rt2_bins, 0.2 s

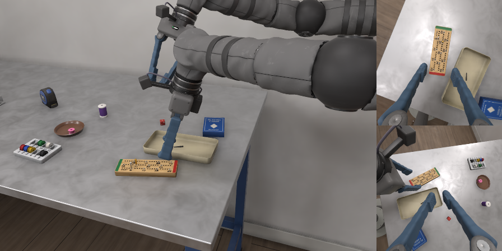R 781 -97 205, 34 42 -84, 93 -27 24, 18. L 729 18 80, 30 5 -95, 12 -99 -1, 62. Camera 525 663 523, 20 -84 -50, -98 -21 -3

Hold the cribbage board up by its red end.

0 128 128 128 128 128 128 218 128 129 127 127 129 128 128
